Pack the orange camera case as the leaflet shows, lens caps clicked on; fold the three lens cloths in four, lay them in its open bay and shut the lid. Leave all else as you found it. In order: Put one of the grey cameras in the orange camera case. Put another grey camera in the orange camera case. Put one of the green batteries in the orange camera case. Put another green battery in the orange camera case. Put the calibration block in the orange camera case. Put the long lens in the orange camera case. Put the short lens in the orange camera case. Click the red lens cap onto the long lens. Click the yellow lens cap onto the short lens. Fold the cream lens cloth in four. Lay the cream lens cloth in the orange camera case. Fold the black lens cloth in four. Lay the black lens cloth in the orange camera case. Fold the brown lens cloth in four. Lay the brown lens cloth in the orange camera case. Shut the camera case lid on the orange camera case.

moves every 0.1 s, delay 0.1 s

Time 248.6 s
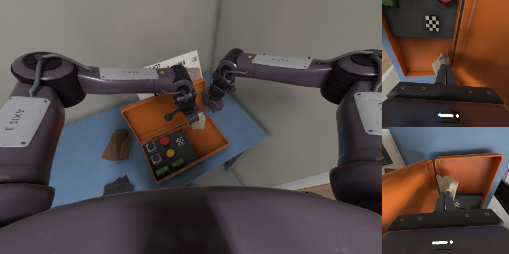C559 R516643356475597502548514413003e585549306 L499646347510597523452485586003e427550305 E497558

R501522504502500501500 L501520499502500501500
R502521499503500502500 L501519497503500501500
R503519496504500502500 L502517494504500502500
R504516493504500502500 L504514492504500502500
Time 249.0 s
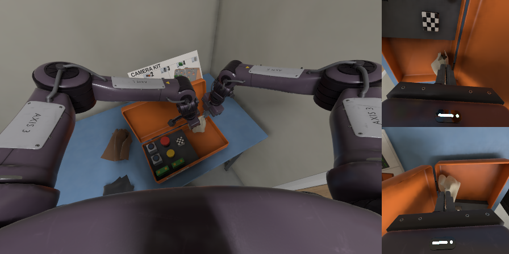C559 R518653357473596505548518414003e585555306 L500655347509596527452481585003e431556305 E497558

R505514490504500502500 L505513490504500502500
R506513489504500502500 L505512489504500502500
R506513488504500502500 L505512488504500502500
R505512488504500502500 L505512488504500502500e512507500
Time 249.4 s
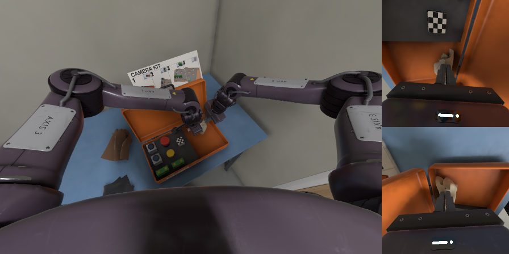C559 R520660354470595511548525416003e590559303 L503661343506594532452474584003e434560306 E497558

R506511488504501502500 L505511488503500502500e512507500
R506511488504501502500 L506511487503500502500e512507500
R506511487503500502500 L505511487503500502500
R506511487503499502500e509503493 L506510487503500501500
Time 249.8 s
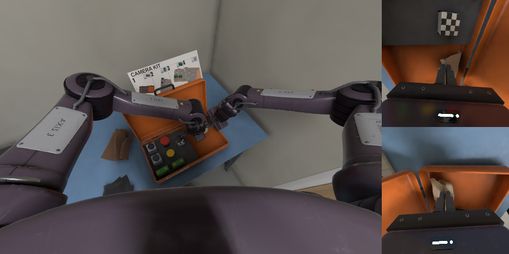C559 R523666348467593517546531417003e598563298 L506667338502593538454468583003e440564306 E497558

R507511486504500502500 L506510487503500501500
R507509486 L506509486503500502500
R507509486502500501500 L506508486503500502500
R507509486503500501500 L506509485502500501500
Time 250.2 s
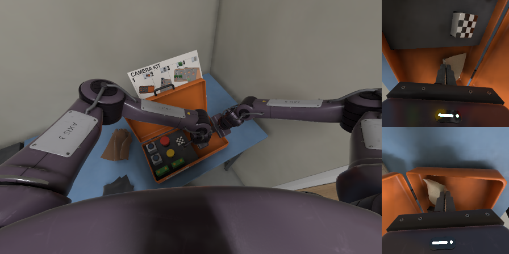C559 R526670343465591520545536418003e602563295 L509671333500591541454464581003e444567305 E497558

R507509485503500501500 L506509486502500501500
R507508485503500502500 L506508486503500501500
R507507486 L506506486502500501500
R507505486501500501500 L506505486501500501500
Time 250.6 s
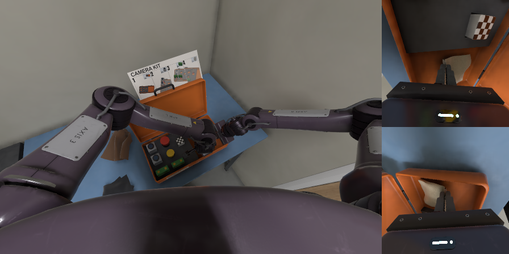C559 R530675337463590524545540420003e606566290 L512675327499590544455460580003e449571304 E497558

R505503489 L505502489e510502498
R502501493 L502501493
hold
hold
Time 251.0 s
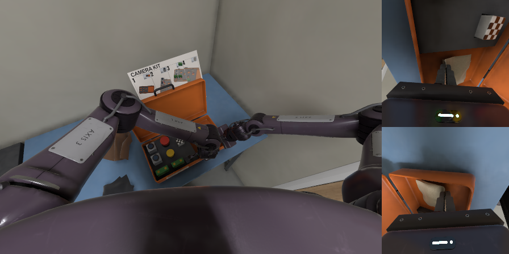C559 R531676334462589524544541420003e609566288 L514676324498589545455459580003e452573303 E497558

hold
hold
R500499499501500500513 L499499499500500500513
hold
